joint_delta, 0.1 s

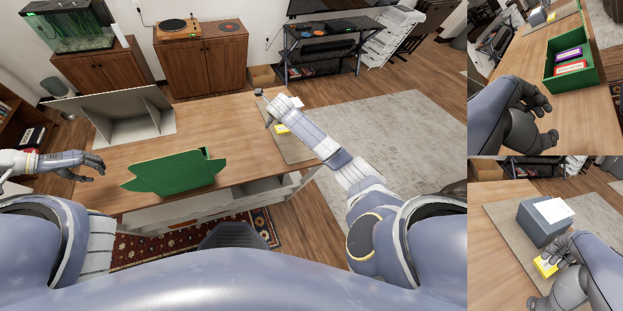R joints 33 52 -73 84 14 -85 88, 582 -178 939, 16 17 -97, 72 -69 0, 58, tips 15 10 125, 21 83 125, 4 83 125, -12 83 121, -28 86 109. L joints 101 70 -83 70 114 -94 -81, 295 488 975, -5 -21 -98, -61 78 -13, 26, tips 15 -26 124, 21 -67 125, 4 -67 125, -12 -67 122, -28 -70 109. Torso joints 635. Base. Head 0 60. Camera 73 2 1483, 51 0 -86, 0 -100 0

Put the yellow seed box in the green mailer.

R447519541414469442602501t500500500i500500500m500500500r500500500l500500500 L500499499499499500499501t500501500i500500500m500500500l500500500 B500500500 E501500
